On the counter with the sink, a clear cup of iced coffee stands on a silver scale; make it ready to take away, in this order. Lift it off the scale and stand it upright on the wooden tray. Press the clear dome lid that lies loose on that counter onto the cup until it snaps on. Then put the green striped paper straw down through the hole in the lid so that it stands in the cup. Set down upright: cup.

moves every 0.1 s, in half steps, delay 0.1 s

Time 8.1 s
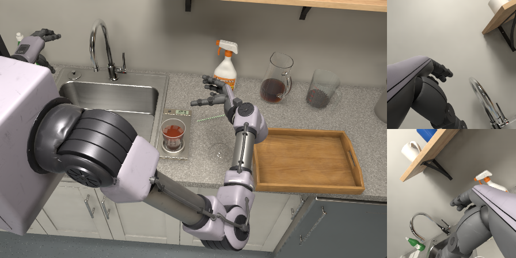C550 R516679441407517534534500594096t515488623i526605624m505606625r484606622l460602603e526670324 L393674476525571566491570429096t515512623i526395624m505394625r484394622l460398603e377690354

hold
R500504500 L500504500
R500514500e500514500 L500514500e500514500
R500524500e500526500 L500524500e500526500
R500534500e502538499 L500534500e501538502
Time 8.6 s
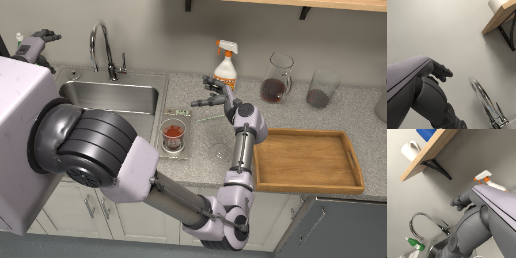C550 R516682441407517534534500594096t515488623i526605624m505606625r484606622l460602603e526673324 L393676476525571566491570429096t515512623i526395624m505394625r484394622l460398603e377693353

R500540500e500540500 L500540500e500542500
R500552500e496548501 L500554500e497546497
R500554500e496548501 L500554500e496544495
R500550500e496546501 L500550500e497542497
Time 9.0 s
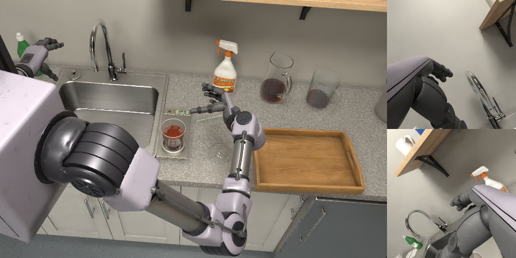C550 R516691441407517534534500594096t515488623i526605624m505606625r484606622l460602603e526682324 L393685476525571566491570429096t515512623i526395624m505394625r484394622l460398603e376701353

R500546500e498544501 L500546500e499544498
R500542500e500544500 L500542500e500544500
R500542500e500542500 L500540500e501544502
R500542500e500544500 L500542500e500544500
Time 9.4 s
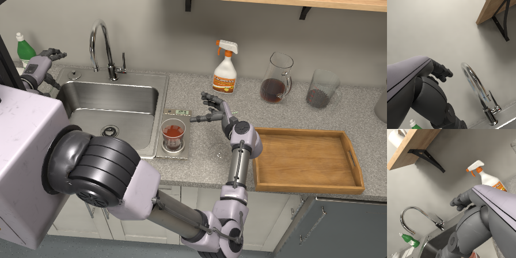C550 R516700441407517533534500594096t515488623i526605624m505606625r484606622l460602603e526691324 L393695476525571566491570429096t515512623i526395624m505394625r484394622l460398603e376710353

R500542500e500544500 L500542500e500544500
R500542500e500542500 L500542500e500542500
R500542500e500544500 L500542500e500544500
R498544501e500546500 L500544500e500544500
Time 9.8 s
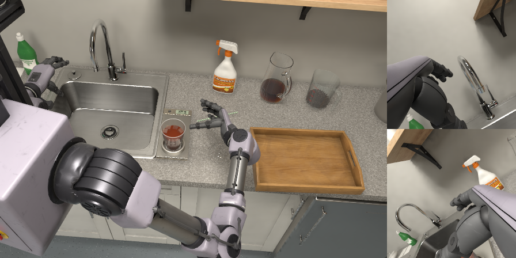C550 R516709441407517534534500594096t515488623i526605624m505606625r484606622l460602603e526700324 L393703476525571566491570429096t515512623i526395624m505394625r484394622l460398603e376719353

R500544500e500544500 L500544500e500544500
R500544500e500544500 L500542500e500544500
R500542500e502544499 L500542500e500544500
R500544500e500544500 L500544500e500544500
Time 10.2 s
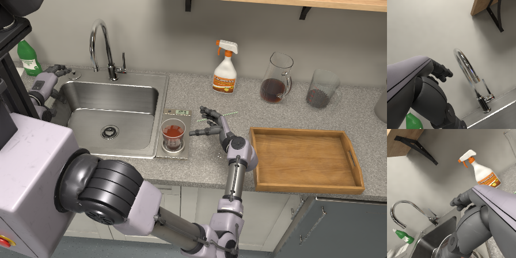C550 R516718441407517533534500594096t515488623i526605624m505606625r484606622l460602603e526709324 L393712476525571566491570429096t515512623i526395624m505394625r484394622l460398603e376728353

R500544500e500544500 L500546500e500544500
R500542500e500542500 L500542500e500544500
R500542500e500542500 L500542500e500544500
R500544500e500544500 L500542500e500544500
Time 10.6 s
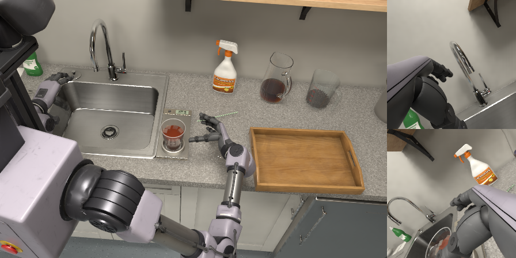C550 R516727441407517534534500594096t515488623i526605624m505606625r484606622l460602603e526718324 L393721476525571566491570429096t515512623i526395624m505394625r484394622l460398603e376737353

R500542500e500542500 L500542500e500544500
R500536500e504540499 L500536500e501542504
R500526500e506534498 L500528500e504540505
R500514500e504522499 L500514500e504524505
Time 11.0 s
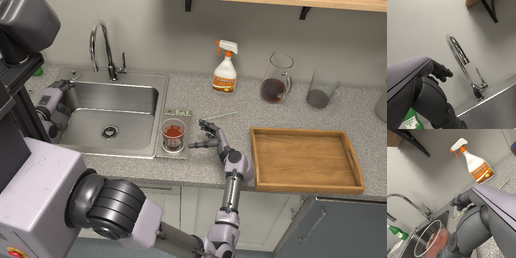C550 R516735441407517534534500594096t515488623i526605624m505606625r484606622l460602603e526726324 L393729476525571566491570429096t515512623i526395624m505394625r484394622l460398603e377746353

hold
hold
R500502500
L500504500
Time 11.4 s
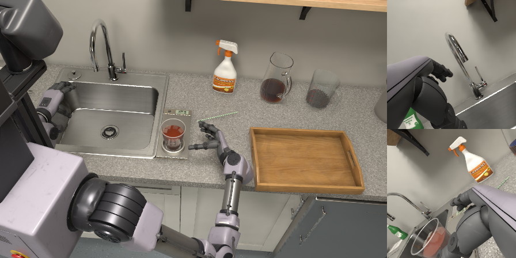C550 R516736441407517534534500594096t515488623i526605624m505606625r484606622l460602603e527727324 L393730476525571566491570429096t515512623i526395624m505394625r484394622l460398603e377747354

hold
R496504501
R483508507
R467512513500498500500
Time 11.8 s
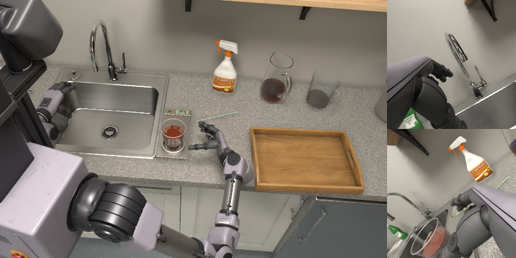C550 R516737441407517534534500594096t515488623i526605624m505606625r484606622l460602603e525728325 L393731476525571566491570429096t515512623i526395624m505394625r484394622l460398603e377747354

R453514516
R445516519500498500500
R447518519500498500500
R452516519
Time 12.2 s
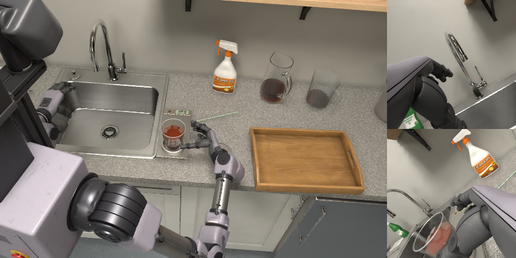C550 R506740445407517532533500594096t515488623i526605624m505606625r484606622l460602603e516735328 L393731476525571566491570429096t515512623i526395624m505394625r484394622l460398603e377747354

R459512516
R464508512
R468508511
R473508508
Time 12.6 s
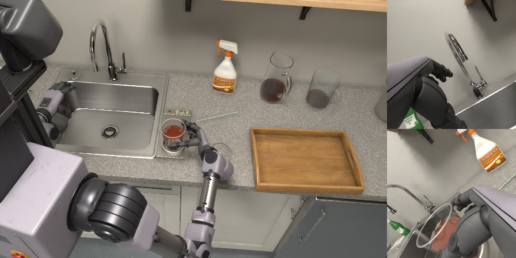C550 R498742448407517532532500595096t515488623i526605624m505606625r484606622l460602603e508739331 L393731476525571566491570429096t515512623i526395624m505394625r484394622l460398603e377747354

R485504506
hold
hold
hold
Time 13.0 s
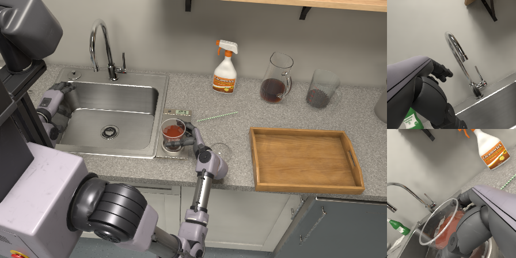C550 R495743449407517532532500595096t515488623i526605624m505606625r484606622l460602603e506740332 L393731476525571566491570429096t515512623i526395624m505394625r484394622l460398603e377747354

Rt500502501i500498501m500497500r500497500l500498501
Rt500505501i500495501m500495500r500495500l501497502
Rt500504501m500495500r500495500
Rt500504501i500495500m500495500r500495500l501498501
Rt500506500i500495500m500495500r500495500l501496502
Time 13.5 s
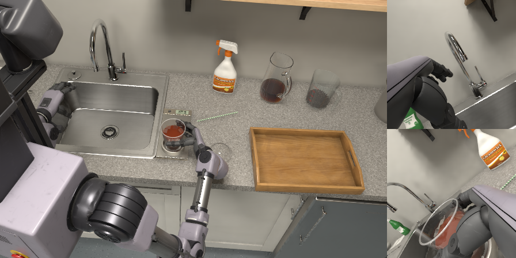C550 R495743449407517532532500595092t515493624i525600626m505601625r484600622l461598605e506740332 L393731476525571566491570429096t515512623i526395624m505394625r484394622l460398603e377747354

Ri500495500m500495500r500495500l501496502
Rt500504500i500501500m500495500r500495500l501495502
R499500498t500505500i500502500m500495500r500495500
Rt500505500m500495500r500495500l501497501
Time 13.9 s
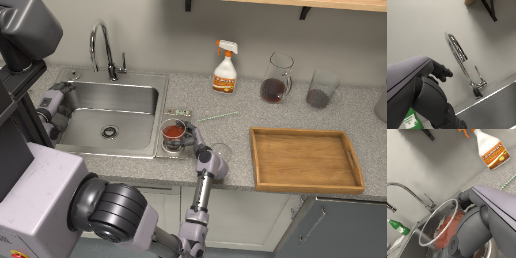C550 R495743449407517532532500595082t515499624i525599625m505595625r485594622l462592608e506740332 L393731476525571566491570429096t515512623i526395624m505394625r484394622l460398603e377747354

Rt500505500m500499500r500495500l501497501
Rt500502500i500498500r500498500l500499501
R500500500t500506501i500495501m500498500r500499500
Rt500510501i500494501m500496500
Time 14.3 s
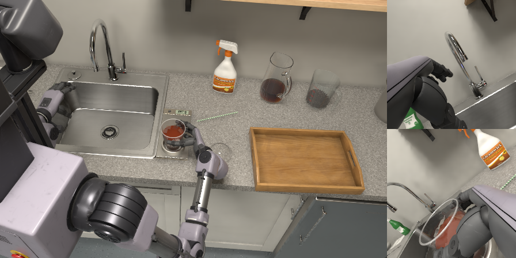C550 R495743449407517532532500595080t515501624i525597625m505595625r485591622l463590609e506740332 L393731476525571566491570429096t515512623i526395624m505394625r484394622l460398603e377747354

hold
Rt500510501m500496500r500498500l500501500
Rt500510500
hold
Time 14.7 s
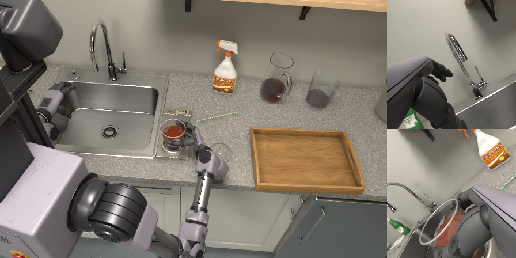C550 R495743449407517532532500595077t515503625i525596626m505594625r485591622l463589609e506740332 L393731476525571566491570429096t515512623i526395624m505394625r484394622l460398603e377747354

Rr500498500
hold
R500494500
R500478500
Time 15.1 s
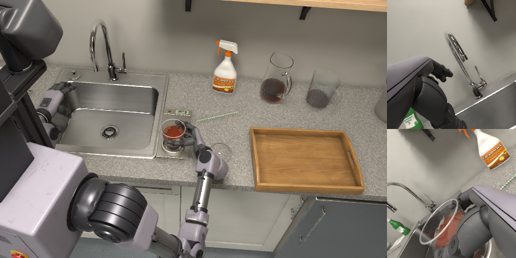C550 R495742449407517532532500595076t515503624i525596626m505593625r485591621l463589609e506740332 L393731476525571566491570429096t515512623i526395624m505394625r484394622l460398603e377747354

R500462500
R501448502t503508501m500496500
R503440501
R506428500
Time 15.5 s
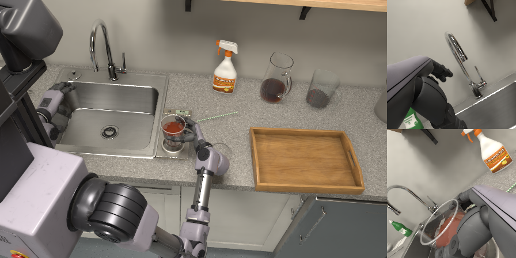C550 R495733449407517532532500595076t515503625i525596626m505593625r485591621l463589609e509739332 L393731476525571566491570429096t515512623i526395624m505394625r484394622l460398603e377747354

R523426498500502500500t502510500i500495500m500496500l500499500
R559444492500512500500
R592466488500520500500
R610488485500524500500t500510500i500495501
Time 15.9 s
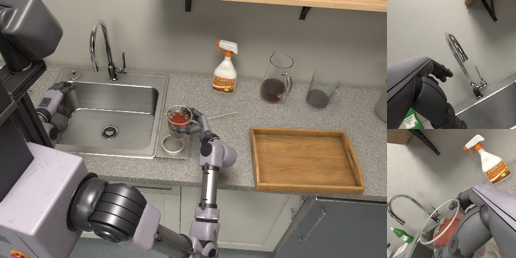C550 R506722447409518538539500592075t515504625i525595625m505593625r485590621l463588609e521732328 L393731476525571566491570429096t515512623i526395624m505394625r484394622l460398603e377747354

R610498485501524502500
R613500486503524501500
R611500487500524500500
R611500487500524500500
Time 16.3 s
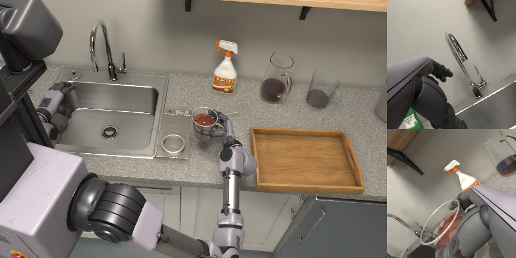C550 R529721445417517553554500584075t514504624i525595626m505593625r485590621l463588609e534719319 L393731476525571566491570429096t515512623i526395624m505394625r484394622l460398603e377747354

R610500485500524500500
R613500486500524500500
R613500486500524500500
R613500486500524500500
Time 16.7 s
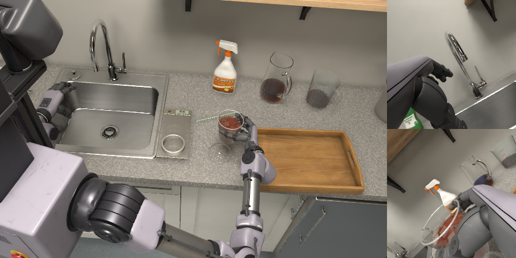C550 R552722442427517566567500574075t514504624i525595626m505593625r485590621l463588609e541709316 L393731476525571566491570429096t515512623i526395624m505394625r484394622l460398603e377747354

R610500485500524500500
R611500487500524500500
R609498487500524500500
R613500486500526500500
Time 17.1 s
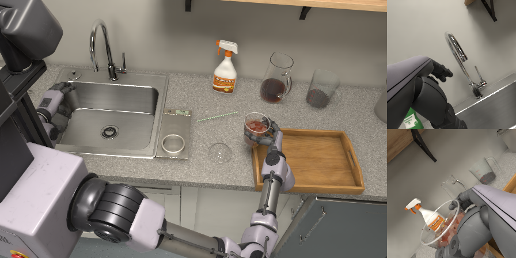C550 R575722440439517577579500562075t514503624i525595626m505593625r485590621l463588609e544704317 L393731476525571566491570429096t515512623i526395624m505394625r484394622l460398603e377747354

R610502485500526500500
R606508486500526500500
R594522489500522500500
R566548493500514500500
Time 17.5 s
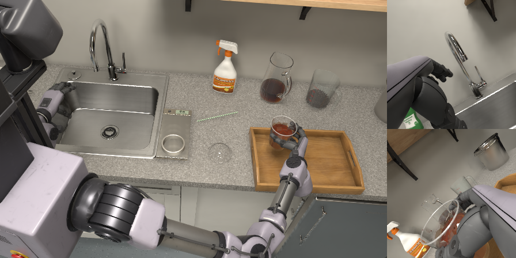C550 R597723437453517587588500548075t514504624i525595626m505593625r485590621l463588609e545704323 L393731476525571566491570429096t515512623i526395624m505394625r484394622l460398603e377747354

R537570496500508500500
R511576500
R501564502
R501546502
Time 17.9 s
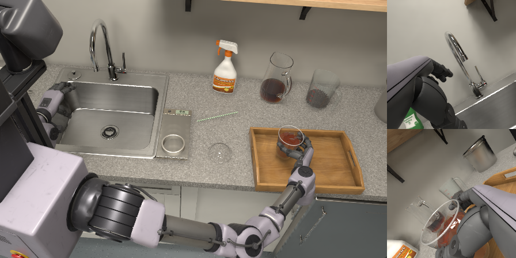C550 R602738437456517588589500545075t513504624i525595626m505593625r485590621l463588609e542709332 L393731476525571566491570429096t515512623i526395624m505394625r484394622l460398603e377747354

R503532501
R502524499
R500520500
R500516500
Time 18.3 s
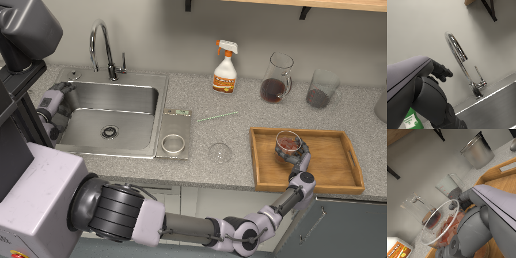C550 R602744437456517588589500545075t513503624i525595626m505593625r485590621l463588609e541710336 L393731476525571566491570429096t515512623i526395624m505394625r484394622l460398603e377747354

R500512500
R500508500
R500504500
hold
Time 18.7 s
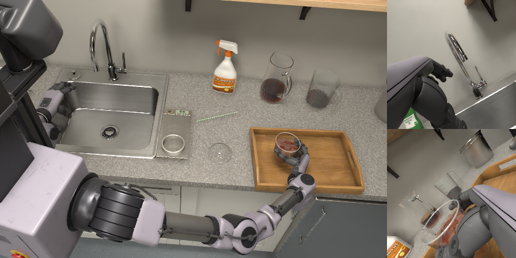C550 R602745437456517588589500545075t514504624i525595626m505593625r485590621l463588609e540710338 L393731476525571566491570429096t515512623i526395624m505394625r484394622l460398603e377747354

hold
hold
hold
hold
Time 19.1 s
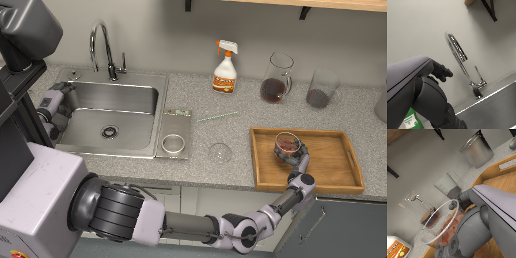C550 R602745437456517588589500545075t515504624i525595626m505593625r485590621l463588609e540710338 L393731476525571566491570429096t515512623i526395624m505394625r484394622l460398603e377747354

hold
hold
hold
hold
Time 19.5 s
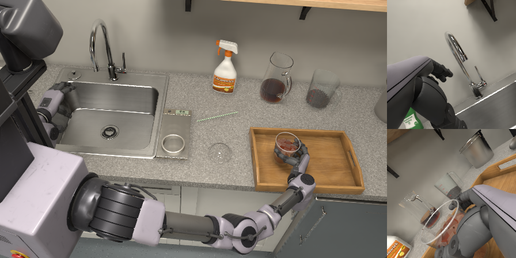C550 R602745437456517588589500545075t515504624i525595626m505593625r485590621l463588609e540710338 L393731476525571566491570429096t515512623i526395624m505394625r484394622l460398603e377747354

hold
hold
hold
Rt501509501i500496501m500497500r500499500
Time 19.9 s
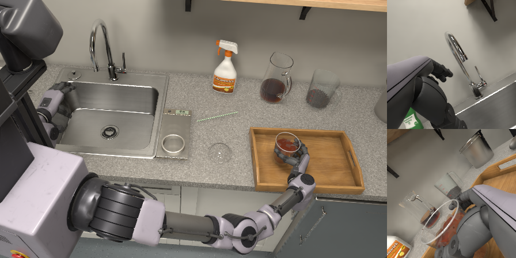C550 R602745437456517588589500545075t515504624i525595626m505593625r485590621l463588609e540711338 L393731476525571566491570429096t515512623i526395624m505394625r484394622l460398603e377747354

Rt500500501i500501500m500503500r500504501l499505498
Rt500489499i501508499m500510500r499510501l498511496
Rt500485498i501509499m500513500r499514500l497513495
Rt500486498i501508499r499511499
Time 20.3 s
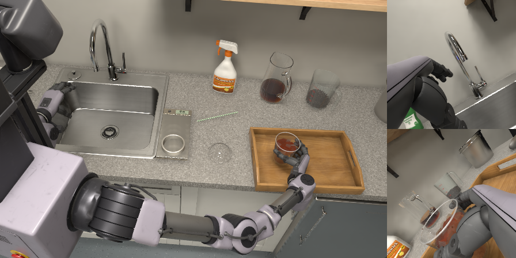C550 R602746437456517588590500545093t515495624i526603625m505602626r484600622l461599605e540711338 L393731476525571566491570429096t515512623i526395624m505394625r484394622l460398603e377747354

Rt500493499
hold
Rr500501500
hold
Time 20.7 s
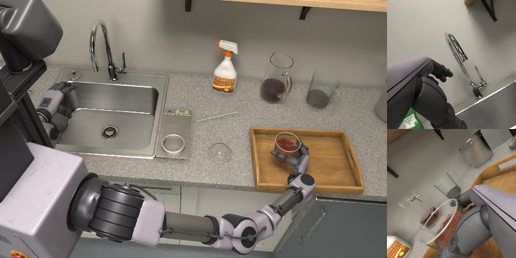C550 R602745437456517588590500545096t515487623i526604625m505606625r484606622l461601604e540711338 L393731476525571566491570429096t515512623i526395624m505394625r484394622l460398603e377747354

hold
R509494484
R518488465
R527478449
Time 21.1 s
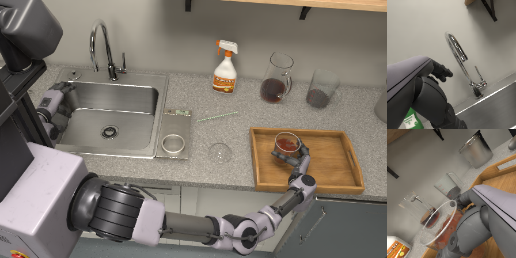C550 R603744434456517588590500545096t515488623i526604625m505606625r484606622l461601604e541709335 L393731476525571566491570429096t515512623i526395624m505394625r484394622l460398603e377747354

R529468441
R527456442499496496500
R521448449496490491500
R507448474493482481500
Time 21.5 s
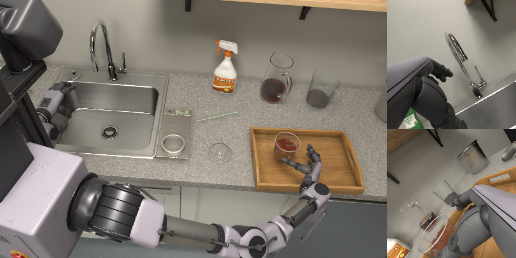C550 R609736422454520587588498547096t515488623i526604625m505606625r484606622l461601604e546703326 L393731476525571566491570429096t515512623i526395624m505394625r484394622l460398603e377747354

R491456495492476473500
R482460509491474471500
R480460510491474471500
R477464511490474469500
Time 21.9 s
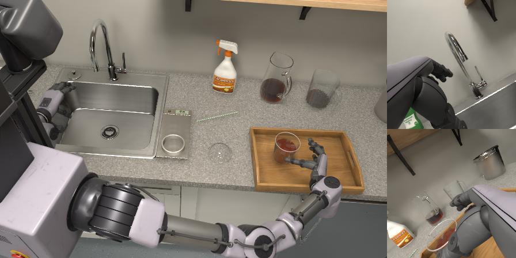C550 R606728422445535576577485562096t515488623i526604625m505606625r484606622l461601604e548698326 L393731476525571566491570429096t515512623i526395624m505394625r484394622l460398603e377747354

R469470514490472469500
R456478519491474471500
R446482521491474471500
R438490522490472469500
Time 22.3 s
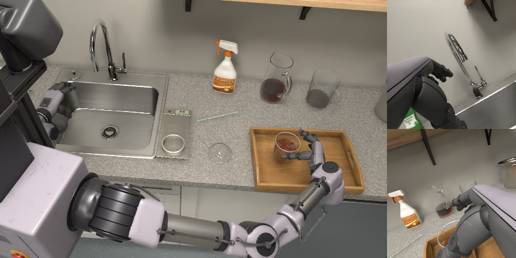C550 R597724425442552562560475576096t515488623i526604625m505606625r484606622l461601604e549696326 L393731476525571566491570429096t515512623i526395624m505394625r484394622l460398603e377747354

R433494526490472469500
R427496529490474469500
R425496527491474471500
R427496527491474471500
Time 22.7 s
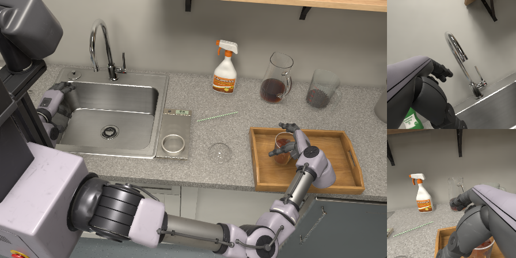C550 R583723430444568547538471588096t515488623i526604625m505606625r484606622l461601604e548698325 L393731476525571566491570429096t515512623i526395624m505394625r484394622l460398603e377747354

R427496529491474471500
R426496529491472471500
R426496529491472471500
R425496527490472469500
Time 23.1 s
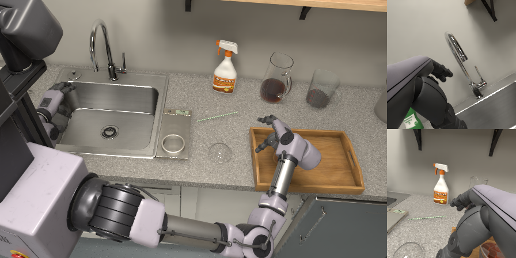C550 R568723435452582532515471595096t515488623i526604625m505606625r484606622l461601604e546702329 L393731476525571566491570429096t515512623i526395624m505394625r484394622l460398603e377747354

R423498528490474469500
R429504526491474471500
R430512525491474471500
R439528524491474471500
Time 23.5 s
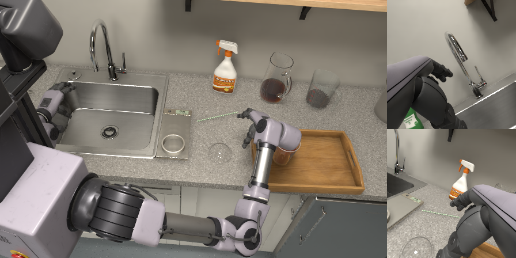C550 R554724440466592518491477597096t515488623i526604625m505606625r484606622l461601604e540711338 L393731476525571566491570429096t515512623i526395624m505394625r484394622l460398603e377747354

R444546522488472470500
R453570516488472470500
R462586513491474471500
R469592510492476473500
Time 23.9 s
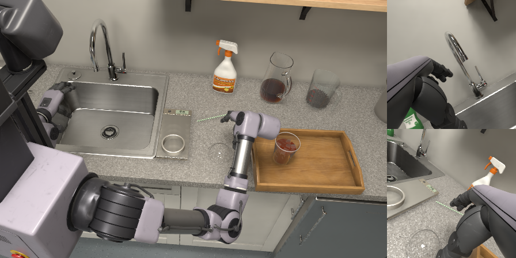C550 R545738443484598507469488594096t515488623i526604625m505606625r484606622l461601604e529721350 L393731476525571566491570429096t515512623i526395624m505394625r484394622l460398603e377747354

R475582508492480475500
R481568507492482480500
R487552505494488485500
R493528503497492493500
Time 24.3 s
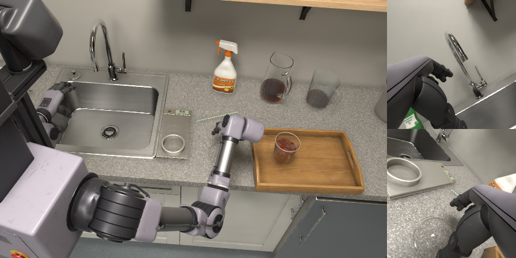C550 R541752445497600501457498590096t515488623i526604625m505606625r484606622l461601604e519727356 L393731476525571566491570429096t515512623i526395624m505394625r484394622l460398603e377747354

hold
hold
hold
hold
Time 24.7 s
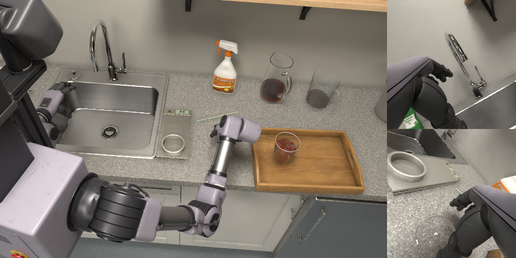C550 R541753445498600500455499589096t515488623i526604625m505606625r484606622l461601604e518728356 L393731476525571566491570429096t515512623i526395624m505394625r484394622l460398603e377747354

hold
hold
Rr501492501l500499500
Rr503463496l504481506
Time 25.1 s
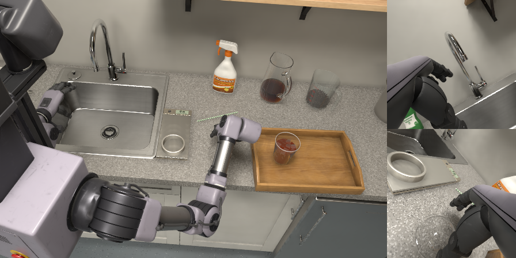C550 R541753445498600500455499589096t515488623i526604625m505606625r484604622l461600604e518728356 L393731476525571566491570429096t515512623i526395624m505394625r484394622l460398603e377747354

Rr505438471l510451496
Rr504447450l512442468
Rr501475451l507462450
Rr500497477l501489461
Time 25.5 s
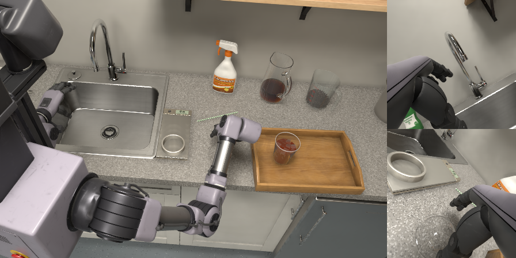C550 R541753445498600500455499589096t515488623i526604625m505606625r489540575l474536577e518728356 L393731476525571566491570429096t515512623i526395624m505394625r484394622l460398603e377747354

Rr500499493l499502484
Rr500500497l500501495
R500510500
R502524499
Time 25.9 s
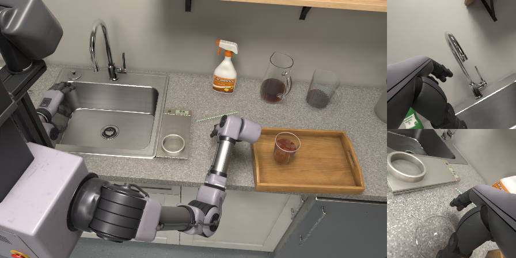C550 R541754445498600500455499589096t515488623i526604625m505606625r489540567l473538560e518728356 L393731476525571566491570429096t515512623i526395624m505394625r484394622l460398603e377747354

R500536500
R500540500
R500538500
R500532500
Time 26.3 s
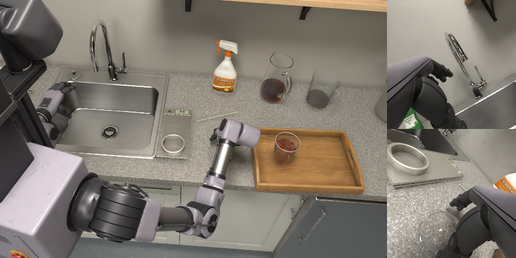C550 R541761445498600500455499589096t515488623i526604625m505606625r489540566l473538560e516729356 L393731476525571566491570429096t515512623i526395624m505394625r484394622l460398603e377747354

R500528500
R500524500
R500518500
R500508500
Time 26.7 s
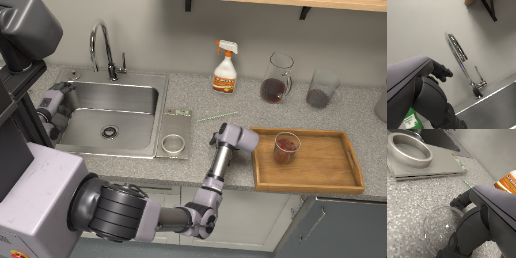C550 R541766445498600500455499589096t515488623i526604625m505606625r489540566l473538560e515730355 L393731476525571566491570429096t515512623i526395624m505394625r484394622l460398603e377747354

hold
hold
Rt500502500i500498500m500498500
Rt500505501i499494500m500494500
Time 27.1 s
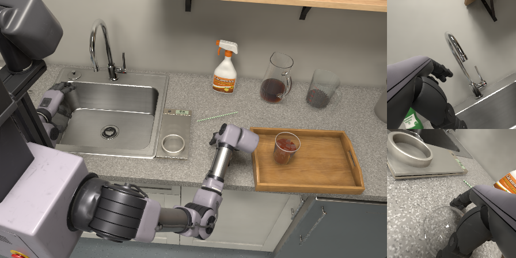C550 R541766445498600501455498589096t515488623i526603625m505606625r489540566l473538560e515730355 L393731476525571566491570429096t515512623i526395624m505394625r484394622l460398603e377747354

Rt500508501i499492500m500491500
Rt500504501i500502499m500488500
Rt500507502i500500501m500499501
Rt501510503i500497502m500500501r500500497l500500498
